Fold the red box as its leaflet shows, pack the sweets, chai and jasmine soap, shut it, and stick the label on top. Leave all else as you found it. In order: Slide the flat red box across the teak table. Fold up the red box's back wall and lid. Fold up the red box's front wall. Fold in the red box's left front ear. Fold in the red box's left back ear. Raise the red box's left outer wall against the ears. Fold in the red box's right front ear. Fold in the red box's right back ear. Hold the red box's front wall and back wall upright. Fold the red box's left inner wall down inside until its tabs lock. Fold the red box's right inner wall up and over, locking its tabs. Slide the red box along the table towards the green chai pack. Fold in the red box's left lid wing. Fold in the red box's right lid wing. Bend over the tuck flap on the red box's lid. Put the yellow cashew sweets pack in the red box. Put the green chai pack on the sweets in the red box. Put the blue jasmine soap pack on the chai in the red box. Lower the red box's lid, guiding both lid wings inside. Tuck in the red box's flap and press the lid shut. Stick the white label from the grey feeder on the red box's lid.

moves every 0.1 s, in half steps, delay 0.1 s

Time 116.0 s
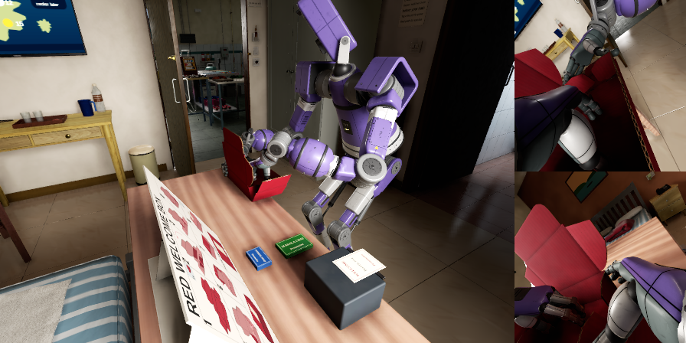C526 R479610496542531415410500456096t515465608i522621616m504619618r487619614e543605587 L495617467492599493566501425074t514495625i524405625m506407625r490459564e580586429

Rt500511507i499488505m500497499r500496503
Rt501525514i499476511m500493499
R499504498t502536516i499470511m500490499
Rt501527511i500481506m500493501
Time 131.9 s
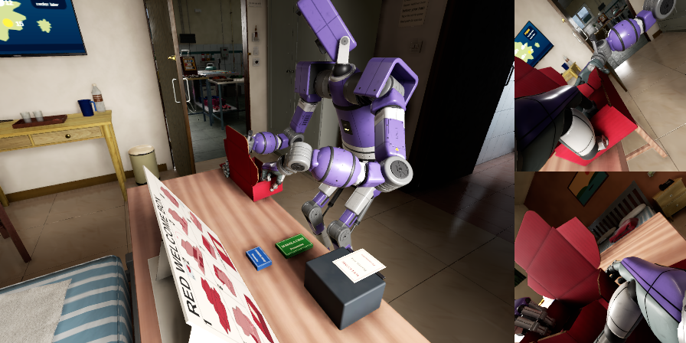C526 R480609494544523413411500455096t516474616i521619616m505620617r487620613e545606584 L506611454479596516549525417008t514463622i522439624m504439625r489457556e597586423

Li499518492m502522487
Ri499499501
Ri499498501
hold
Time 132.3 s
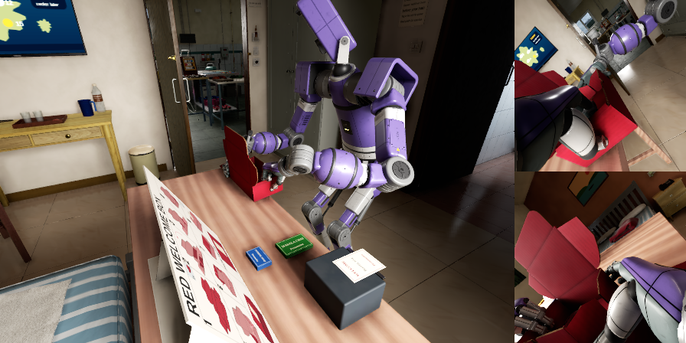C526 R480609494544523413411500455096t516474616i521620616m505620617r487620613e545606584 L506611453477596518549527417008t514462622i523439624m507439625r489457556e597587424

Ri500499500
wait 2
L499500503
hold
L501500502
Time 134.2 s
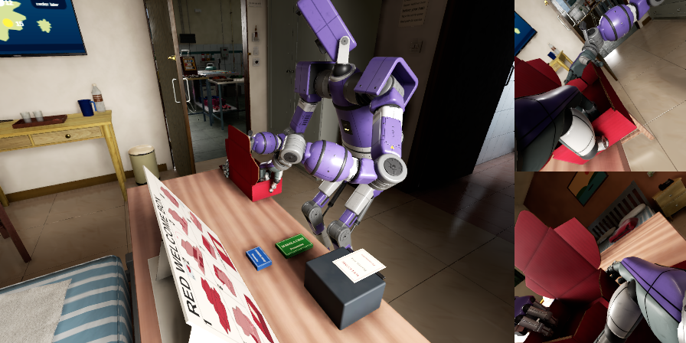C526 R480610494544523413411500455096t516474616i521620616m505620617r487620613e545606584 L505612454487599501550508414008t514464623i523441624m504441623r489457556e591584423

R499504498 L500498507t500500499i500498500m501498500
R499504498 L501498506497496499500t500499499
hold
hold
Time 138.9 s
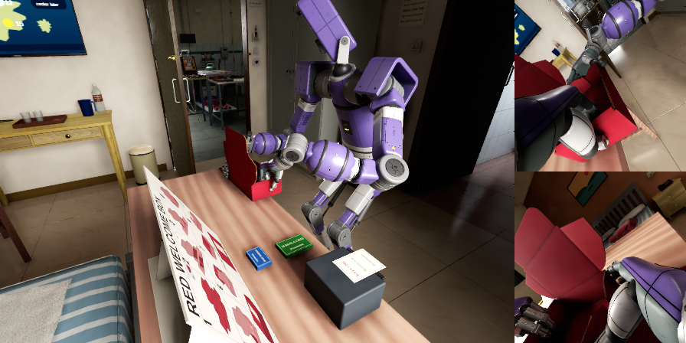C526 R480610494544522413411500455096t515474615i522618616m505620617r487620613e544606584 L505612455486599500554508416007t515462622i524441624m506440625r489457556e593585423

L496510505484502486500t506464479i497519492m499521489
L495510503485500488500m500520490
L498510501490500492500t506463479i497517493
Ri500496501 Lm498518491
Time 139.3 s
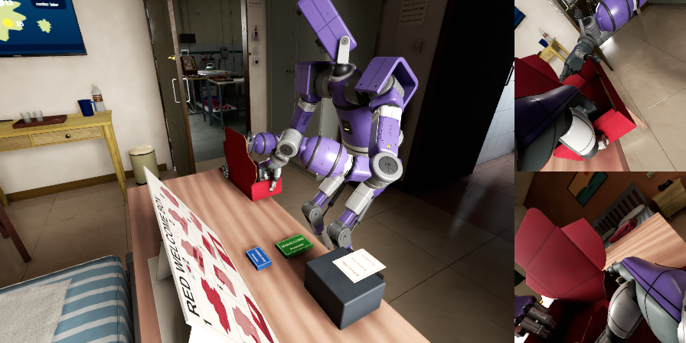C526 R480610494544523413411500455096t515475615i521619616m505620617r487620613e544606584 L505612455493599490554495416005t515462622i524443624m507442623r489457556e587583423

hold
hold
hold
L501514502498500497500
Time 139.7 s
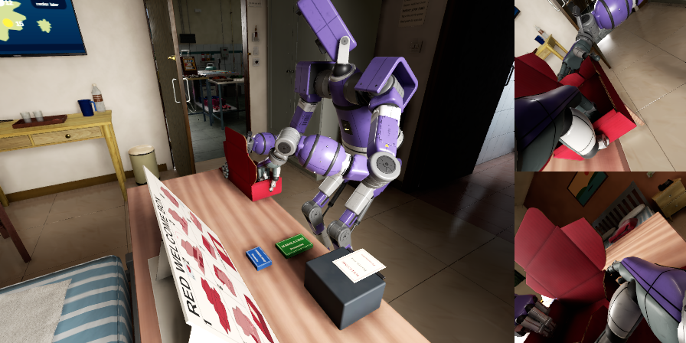C526 R480610494544522413411500455096t515475615i521618616m505620617r487620613e544606584 L505612455495599489553493416005t515462623i522443623m510442624r489457556e586582423

Ri500497502 L501518502494500494500
L501520502491500494500
L501522502490500492500
Ri501496502 L500522500
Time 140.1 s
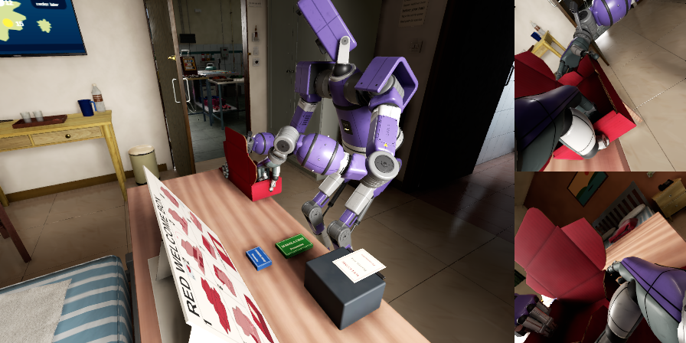C526 R480610494544523413411500455096t515475616i521619616m505620617r487620613e544606584 L505612455496599485554489416005t515463623i522443623m509442623r489457556e585582423

hold
L502522499
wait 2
L502524496508500502500t505467483i499512495m496513494
L502528496516500507500t503474488i499508497m496510496r500499500
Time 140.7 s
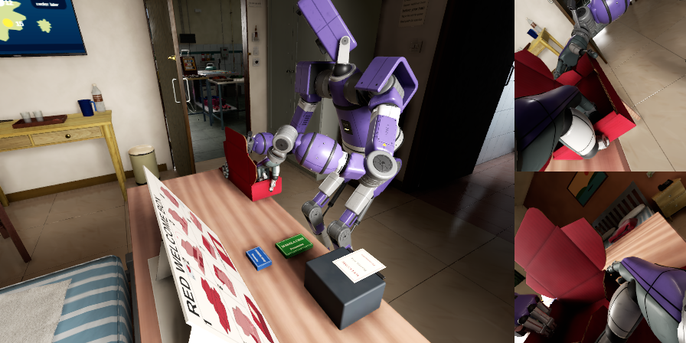C526 R480610494544522413411500455096t515475616i521619616m505620617r487620613e544606584 L505612455498599483553487416005t515463623i522444623m509443623r489457556e584582423

Rt499501500 L502530496517500508500t503478491i499506498m497508497
L502532496513500506500t503481493i499505498m499507497
Rt500501500 L501536497t503483494i500504499m500506498
Ri500496501 L499538498t503485495i500503499
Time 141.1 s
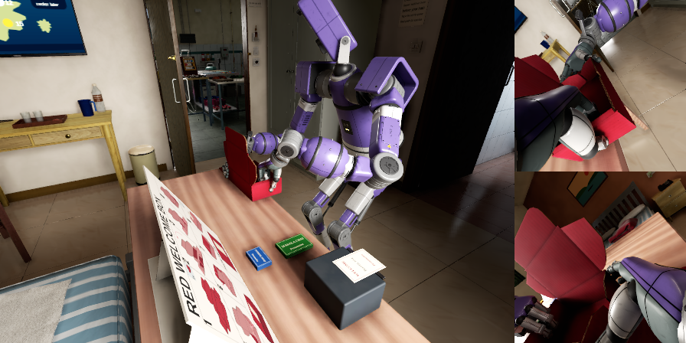C526 R480610494544522413411500455096t515475615i521619616m505620617r487620613e544606584 L505613455491599494554499416005t514463622i522443623m506442623r489456556e589583423

L499540498501500497500t503486496m500505499
L499544498t502487497i500502500
Lt502487496m500504499
L496502498500500500500m500503499
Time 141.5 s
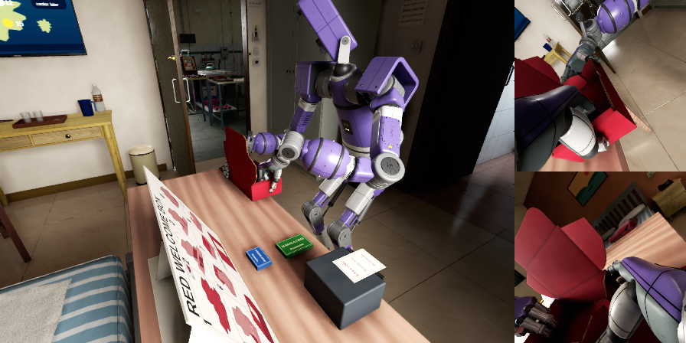C526 R480610494544522413411500455096t515475615i521618616m505620617r487620613e544606584 L505613455489599494553501415006t514465623i523444623m506443623r489456555e589584423

Ri500497502 Lt502486496
hold
Rt499500501i500497502
hold
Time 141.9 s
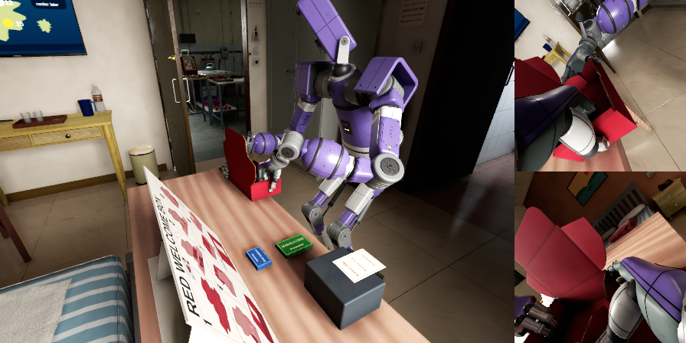C526 R480610494544523413411500455096t515475615i521619616m505620617r487620613e544607584 L504613455489599494553501415007t515464623i523442624m507442624r489456555e589584423

Lt502489497
L500510500504500500500t501492497i500501499m499502499
L500516500510500501500t501494498i500500499m500501500
Rt500501500 L500522500512500500500t501495499i500499500
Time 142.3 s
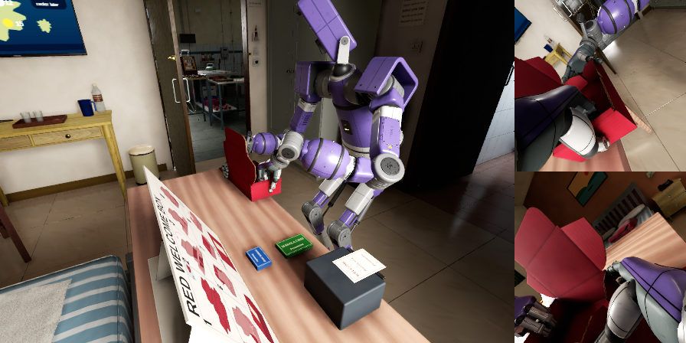C526 R480610494544523413411500455096t515474616i521618616m505620617r487620613e544606584 L504613455489599496553502415008t514465623i523442624m506442623r489456555e589584423

L502528499t501495499r500501501
Ri500497502 L502534499i500498501m500500501
L501538497t501495499r501501503
L501542497501500494500
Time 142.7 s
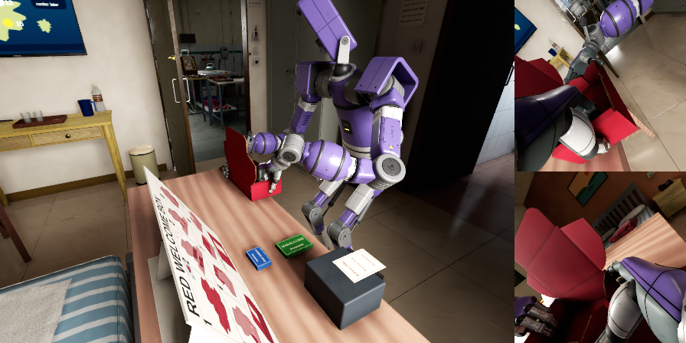C526 R480610494544522413411500455096t515475615i521619616m505620617r487620613e544606584 L504613455487599499553506415010t514467624i523441624m507442624r489457555e590584423

L503544498r500501504
L503544498r500501505
Lt501494499
R496502498 L496502498500500500500m500499500
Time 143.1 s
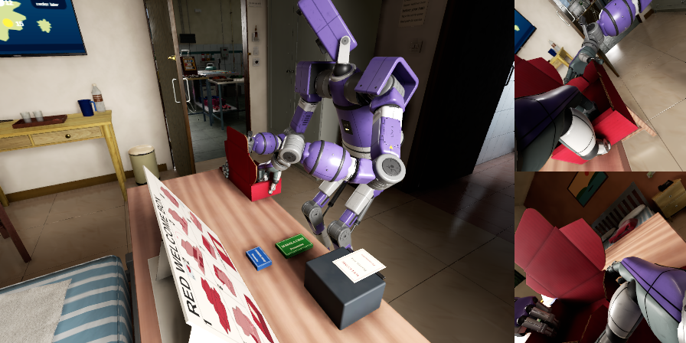C526 R480610494544522413411500455096t515475615i521619616m505620617r487620613e544606584 L504614455485599498552506415012t515469624i523440625m507442625r490457554e590585424

Lr500501506
hold
Ri500498501 Lm500502499
Rt501500500
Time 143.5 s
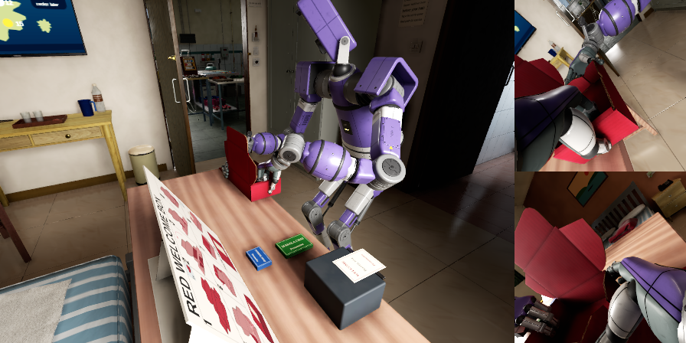C526 R480610494544523413411500455096t515475615i521618617m505620617r487620613e544607584 L503613455484599497552506415013t516468625i523440625m507440625r490458558e591585423

hold
Ri500499500 L501508497503500498500t500483494i499505498m499507497
L502506496507500496500t502468486i498512495m499514493
L501506494510500496500t505457476i497518492m498519490r500500501
L501506494511500495500t506458476i498513494m499514492r500500499
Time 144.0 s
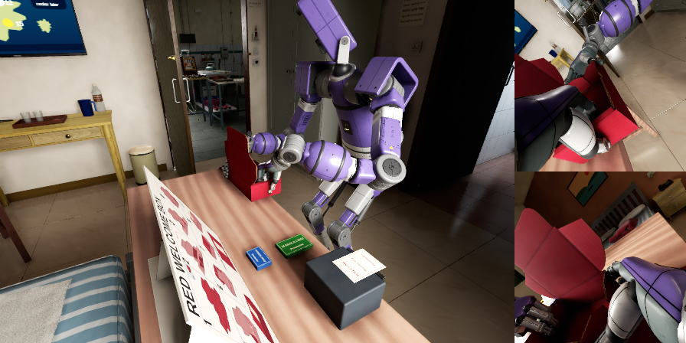C526 R480610494544522413411500455096t516475615i521618617m505620617r487620613e544606584 L504613455485599499552507415006t515466624i522445623m506445623r490457558e591585423

Ri499499500 L501506494510498496500t506457475i499512495
Rt499500500 Lr500501499
R500502500i499500500r500499500 Lm496513493r500501499
hold
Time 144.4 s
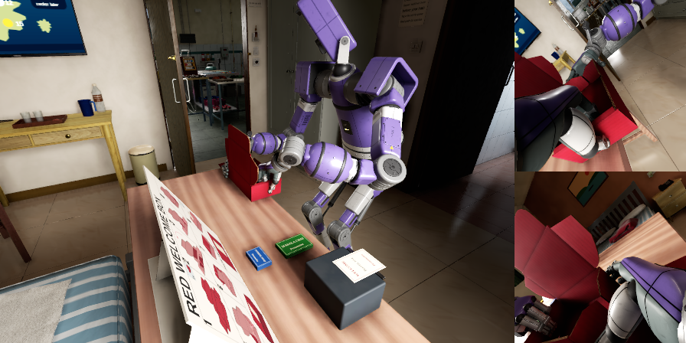C526 R480610494544523413411500455096t516475615i521618616m505620617r488620613e544606584 L504613454486599503552510415003t515465624i522447622m509446622r490456557e591585423

Rr500499501
hold
hold
Ri500500501 L500512500497500495500t506460478i498511495m496512494
Rr499500500 L498518501489498490500t505463481i499509496m496510495
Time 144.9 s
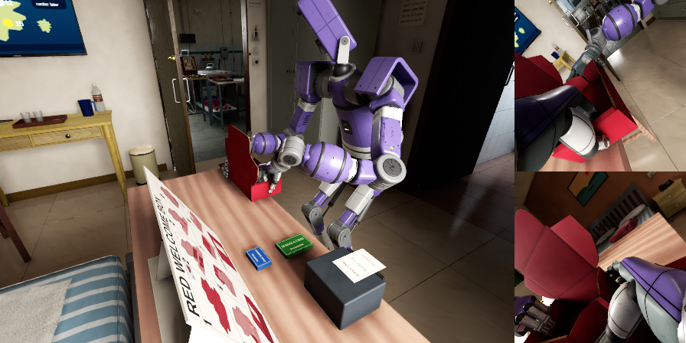C526 R479610494544523413411500455096t515475615i521618616m505620617r488620614e544606584 L504613454486599503552510415003t515465624i522447622m509446622r490456556e591585423

L499524503488498489500t504466483i499508497m498509496
Ri500499500 L498528501489498490500t504468484i499507497m501508496
L498532501490500492500t504469486m501509496
L498534501492500491500t504470487i499506498m500508496r500500501
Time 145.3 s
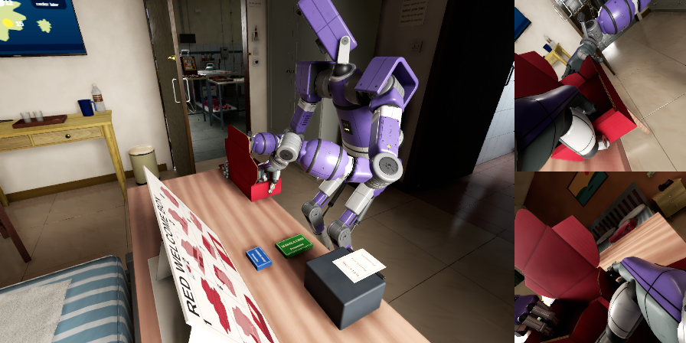C526 R480610494544523413411500455096t515475615i520620616m505620617r487620614e544606584 L504613454491599495553501415003t515465624i522447622m505446622r490457555e588583423

L500536500495500492500t504471487m500508497
Ri501498501 L500538500496500493500
Lt504472488m500507498
Ri502498501 L502538499499500494500
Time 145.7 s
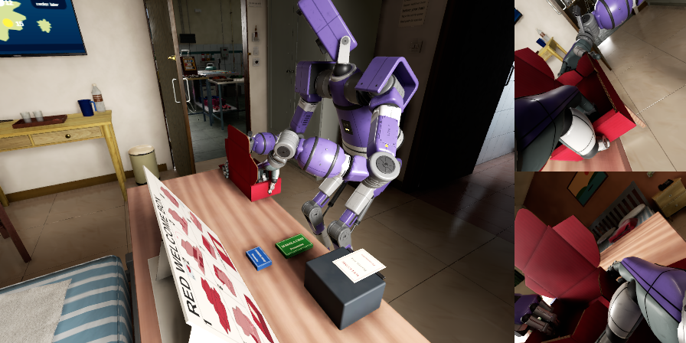C526 R480610494544522413411500455096t515475615i520620616m505620617r487620614e544606584 L504614455494599490552495415003t515465624i522447622m506447621r490457555e586583424

hold
Ri502498501
Lt503474490i500503499m499505499
L500540500t503477492i500502500m499504500
Ri501498501 L499542503t503479493i500501500m500503500
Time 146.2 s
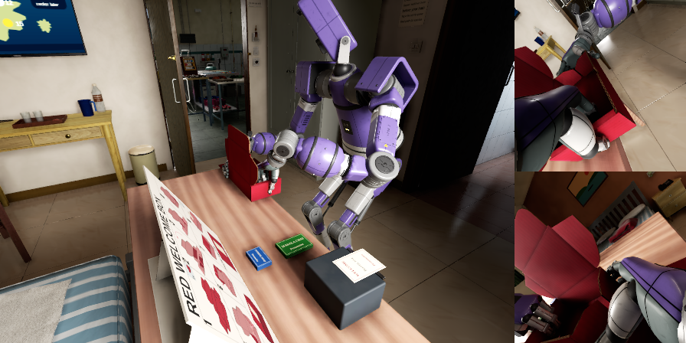C526 R480610494544522413411500455096t515475615i521619616m505620617r487620614e544606584 L504614455494599489553494415003t515466624i522448622m506447621r490457555e585583424

L499542503t502481494i500500501m500502501
Lt502482494m500501501
Lt502482494i500499500m500500501
Lt502483495
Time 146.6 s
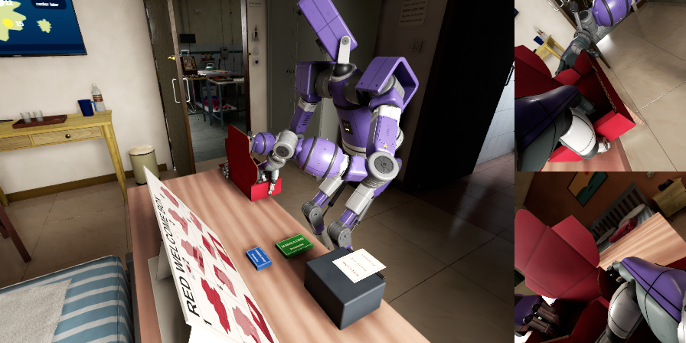C526 R480610494544523413411500455096t515475615i521619616m505620617r487620614e544606584 L503615455494599488553493415005t515467624i522447623m506447622r490457553e585583424

L501534502t501487496r500500502
L501516502t500495499r500500501
L501500502t500501500r500500501
Ri500498501 L500496500i500499501m500499500
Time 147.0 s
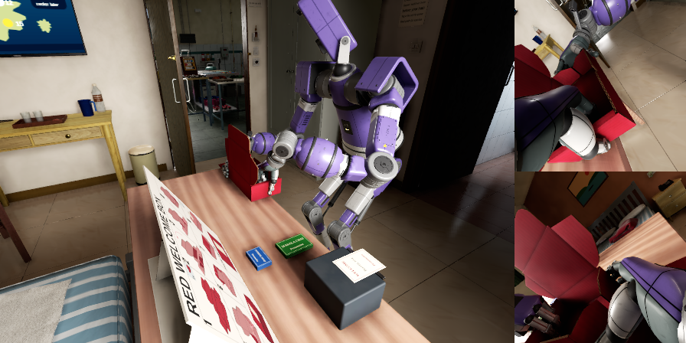C526 R480610494544523413411500455096t515475615i522619616m505620617r487620614e544606584 L503615455495599488552492415006t514468624i522446623m506447622r490457553e585583424

Lt500501500i500498501m500498500
Lt500501500i500497501m500497500
L500496500503500501500t500505499i500493500m500493500r500501502
L502484499513500509500t501510500i501486502m500486502r500502505
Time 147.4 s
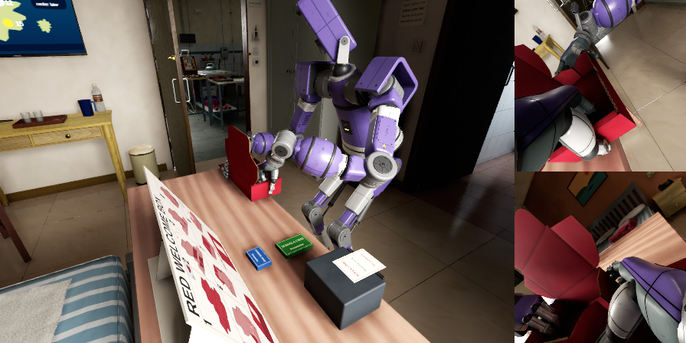C526 R479610494544523413411500455096t515475615i522618617m505620617r487620614e544606584 L503614455496599489552493415011t514470625i522444624m506445622r490457554e584583424

L502472496524498516500t501514500i501481502m500481503r500501507
Ri499500500 L502478496519498512500t500514500i501481501m500481502r500501507
Rt501500500 L500490500508500505500m500487501r500501506
Lt500505500r500501505
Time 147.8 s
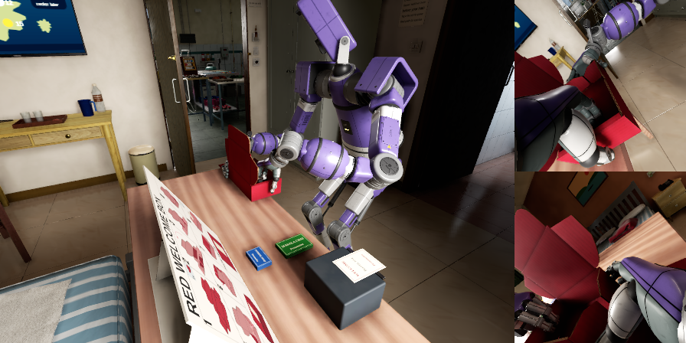C526 R480610494544523413411500455096t515475615i521618617m505620617r487620614e544606584 L503610455489599501553507415044t515484624i523424626m506425625r490459561e589583423

hold
Li500499500
Rt500497498i501504498m499503498r500503498 L500494500
Rt500491492i501510492m499508493r500508493 L500462500
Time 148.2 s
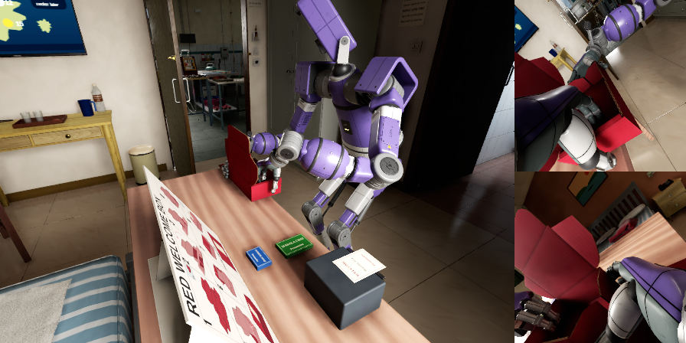C526 R480610494544523413411500455096t515475615i521618616m505620617r487620614e544606584 L503610455489599501553507415055t515489624i523418625m506418625r490460566e588583423

Rt500489490i500512490m500510491r500510491 L498428501
Rt500494493i500508493 L498416501
Rt500498498i500503497 L497428507
L486456523
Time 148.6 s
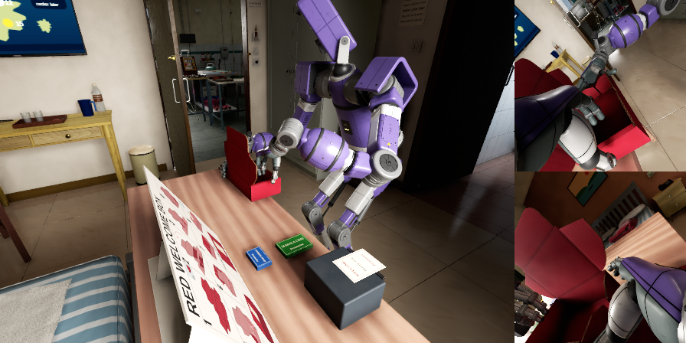C526 R480610494544522413411500455096t515464606i521630607m504629609r487630605e544606584 L503598455488599501553507415056t515489624i523418625m506418625r490460566e585579421

L473480543
L461500558
L456512561
L465528543
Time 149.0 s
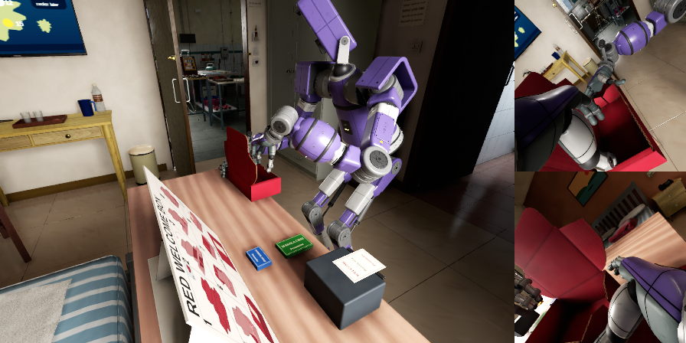C526 R480610494544523413411500455096t515464606i521630607m504630608r487631604e544606584 L498593463489599501553507415056t515489624i523418625m506418625r490460566e577578423

L484544520
L497570502496496493500
R498500504501500502500 L501588497492492486500
R485494526510500505500 L501592497493492488500
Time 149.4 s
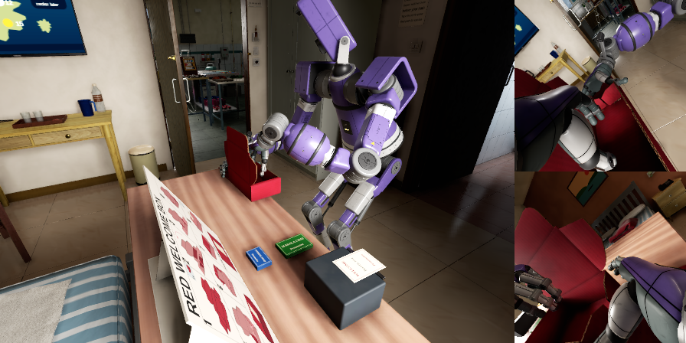C526 R480610494544523413411500455096t515464606i521630607m504630608r487631604e544606584 L494601468491600500554505416056t515489624i523418625m506418625r490460566e574581428

R472486550518498510500 L501580497496494493500
R468478562524496511500 L502554496
R467474561525496513500 L504530495
R468464555525496513500 L506524494
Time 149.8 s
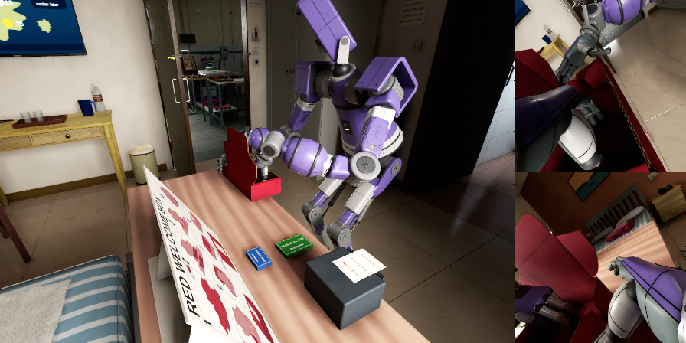C526 R475609502543534417411500454096t515464606i521630607m504630608r487631604e540603591 L494617468497600496557499418055t515489624i523419625m506418625r490460566e576585431

R473460548524496511500 L505528492
R482474528514498508500 L505530492
hold
Li501500501
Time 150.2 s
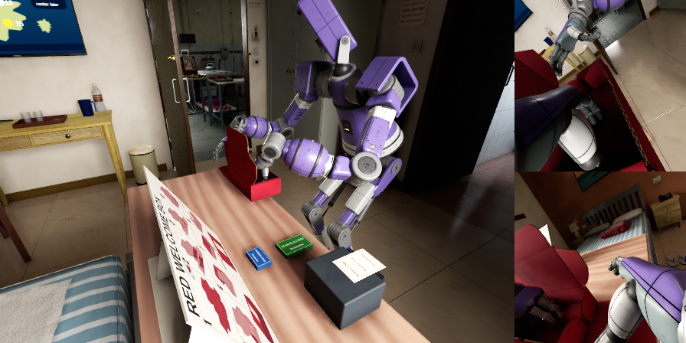C526 R470602513542550424412500452096t515464606i521630607m504630608r487631604e533596599 L494617468495600497557500418056t515489624i523418625m506418625r490460566e577585431

hold
R499500498
hold
Rt500500501i500499502
Rt500505505i501494507m500497504r500491505 Lt499501501i500501501
Rt500513511i502486512m501489510r500458511
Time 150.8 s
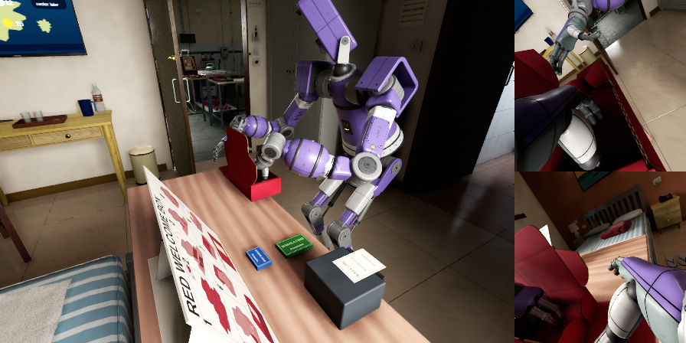C526 R470602513542550424412500452096t515464607i521630607m504630608r487631604e533596599 L494617467495600498557501418055t515488624i524417625m506418625r490460566e577585431

Rt500519514i502480514m502486512r501421489
Rt503518511i502486509m502483512r502426464
Ri501489506m501486508r505459457 Lt499502500i499501501
Rt499506502
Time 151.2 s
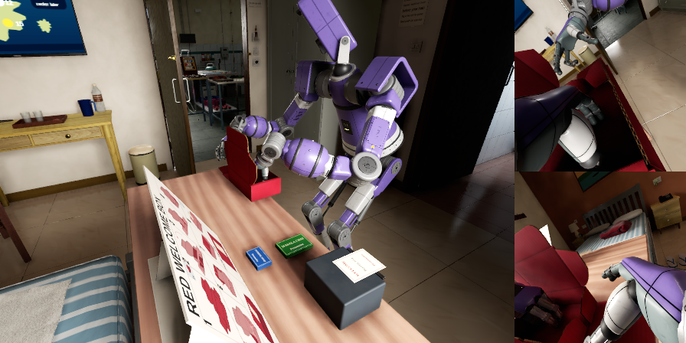C526 R470602513542550424412500452096t516482621i524612622m506616621r488552596e533596599 L494617467496600497557500418055t515488625i524417626m506418625r490460566e577585431

hold
Rr500499494 Lt499502500
Rm500499500
Rr500500497
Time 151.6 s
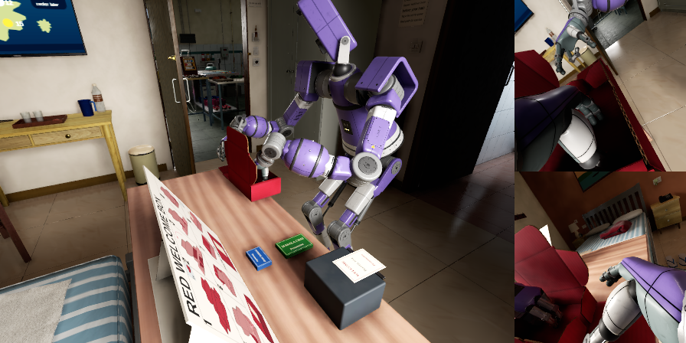C526 R470602513542550424412500452096t515488623i524606624m506607625r490540569e533596599 L494617468495600498557501418055t515488625i523418626m506418625r490460566e577585431

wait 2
Li500501500
Li500500499
Lt499502500
hold
Lt499503500i500501501
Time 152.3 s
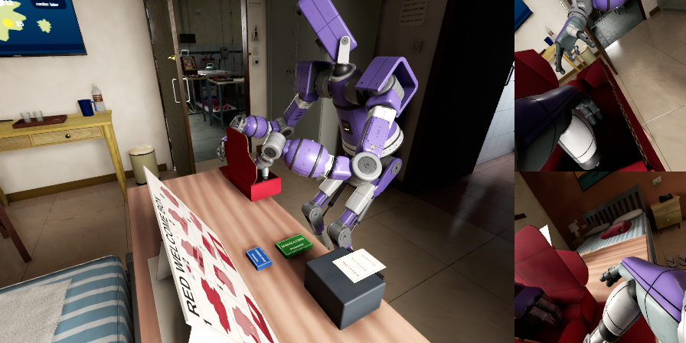C526 R470602513542550424412500452096t515488623i524606624m506606625r490540566e533596599 L494617468496600497557500418055t515488624i524417625m506418625r490460566e577585431

hold
hold
hold
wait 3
Li501501501
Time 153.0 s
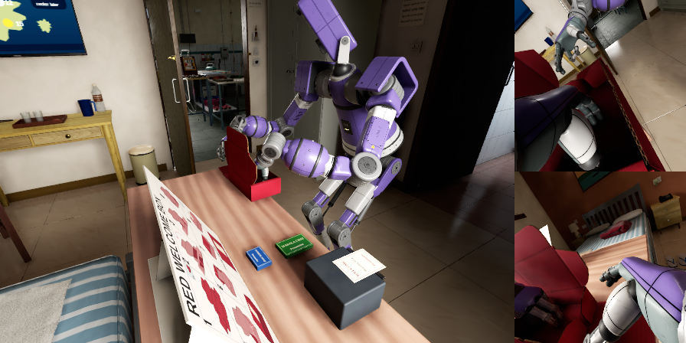C526 R470602513542550424412500452096t515488623i524606624m506606625r490540566e533596599 L494617468495600498557501418056t515489624i524418625m506418625r490460566e577585431

Lt499503501
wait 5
Li500501501
hold
Lt499503500
hold
Li499500500
hold
Lt499503499
hold
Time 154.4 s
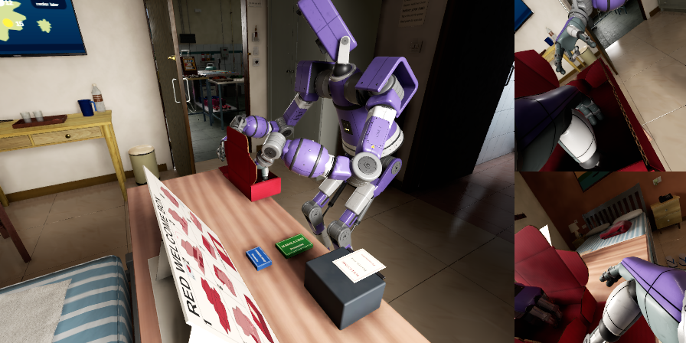C526 R470602513542550424412500452096t515488623i524606624m506606625r490540566e533596599 L494617468495600498557501418055t515488625i523418626m506418625r490460566e577585431

hold
Lt499503500
hold
Li501500500
Lt499503501
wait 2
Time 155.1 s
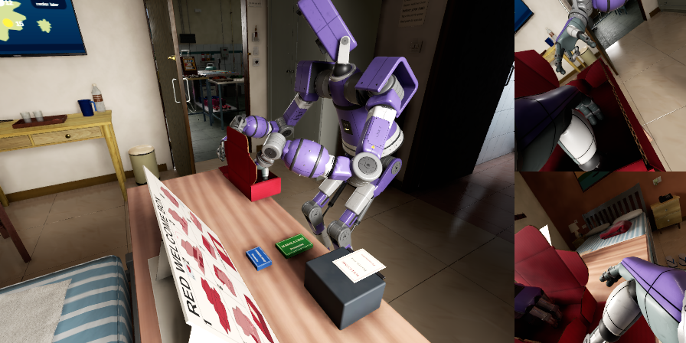C526 R470602513542550424412500452096t515488623i524606624m506606625r490540566e533596599 L494617467495600498557501418056t515489624i524418625m506418625r490460566e577585431

hold
hold
L506530494496502498500
hold
hold
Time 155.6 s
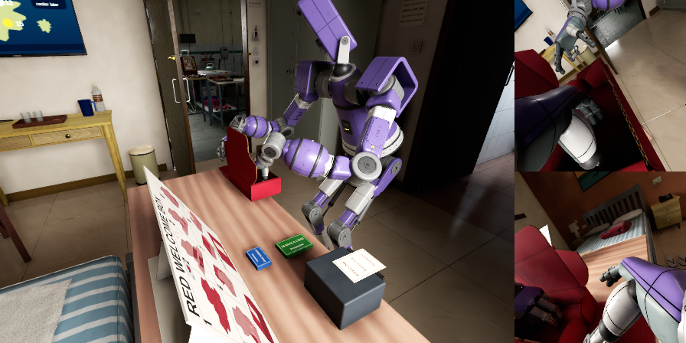C526 R470602513542550424412500452096t515488623i524606624m506606625r490540566e533596599 L494617468495600497557500418055t515488624i524418625m506418625r490460566e577585431

Li500501501
hold
Lt498504500
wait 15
Li501500501
hold
hold
hold
hold
hold
hold
hold
Lt497504500
hold
hold
hold
hold
hold
Li500499500
hold
hold
hold
hold
hold
Li501500501
hold
hold
hold
hold
